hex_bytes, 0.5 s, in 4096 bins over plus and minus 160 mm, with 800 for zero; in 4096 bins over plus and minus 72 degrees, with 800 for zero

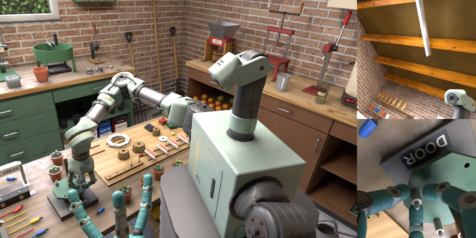R -339 716 753, -12 99 9, -95 -14 27, 18, tips 0 -17 146, 15 8 146, -15 8 146. L -98 338 339, -20 -82 53, 29 -57 -77, 142, tips 0 82 147, 71 -41 147, -71 -41 147. Base. Camera 813, 2 48 88, 100 -5 0

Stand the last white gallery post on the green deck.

6837DA6347FE80A801DB78007F480D8008008007F880C80C8058017FE800800800000800800800800800800800800800800800800
